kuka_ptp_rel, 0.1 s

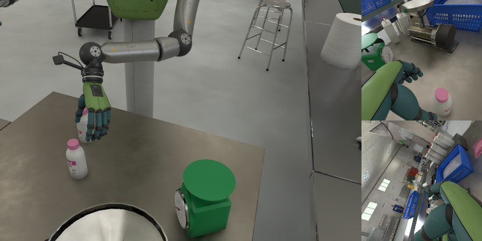R joints 6 64 0 114 116 -19 57, 546 -284 1204, 29 94 17, 95 -27 -14, 96, tips 15 -12 123, 21 106 124, 4 106 125, -13 107 122, -28 104 102. L joints 52 -5 -62 66 4 -79 102, 654 -106 884, 22 -32 -92, -82 -58 1, 81, tips 15 1 124, 21 -95 126, 4 -95 125, -12 -96 122, -27 -96 106. Camera 1326 129 1454, -79 6 -61, 2 100 8

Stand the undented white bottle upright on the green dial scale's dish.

L: PTP_REL {A1 0.00, A2 -0.23, A3 -0.05, A4 -0.46, A5 -0.09, A6 0.27, A7 0.07}
L: GRIP(81.6)
